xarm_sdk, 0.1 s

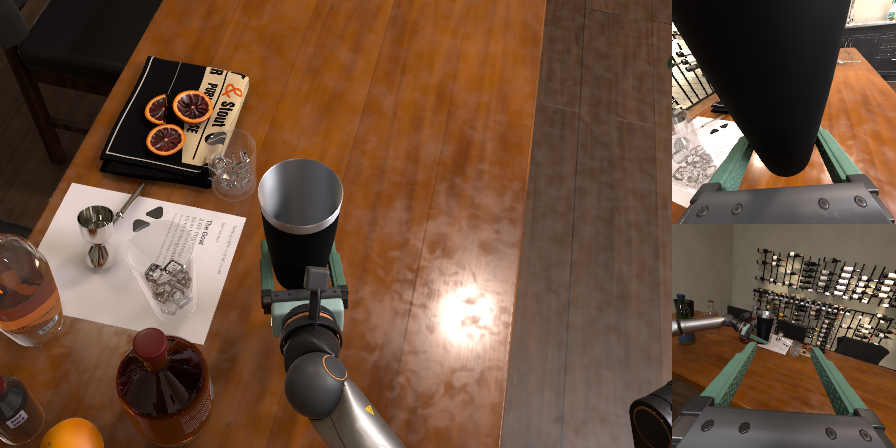R 396 -12 327, 47 88 -7, 88 -46 10, 80. L 547 428 124, 86 -40 -33, -43 -90 -1, 71. Camera 119 688 921, 45 -33 -83, -53 -85 5
right.set_servo_cartesian([395.9, -12.0, 326.8, 125.1, -82.9, 117.2])
right.set_gripper_position(850)
left.set_servo_cartesian([547.4, 427.7, 124.2, -178.4, -71.0, -26.9])
left.set_gripper_position(753)

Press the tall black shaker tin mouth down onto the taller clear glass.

right.set_servo_cartesian([395.7, -12.3, 326.9, 124.9, -82.9, 117.4])
left.set_servo_cartesian([547.8, 428.0, 126.6, -181.1, -71.0, -24.1])
left.set_gripper_position(647)
